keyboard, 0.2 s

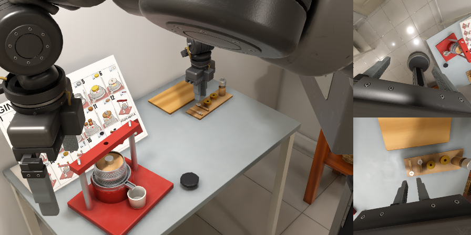R 65 812 1187, 1 100 0, 63 0 77, 24. L -168 391 391, 0 100 0, 1 0 100, 110. Base. Camera 909, -2 61 79, 100 2 0

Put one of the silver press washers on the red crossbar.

R> f20 e2
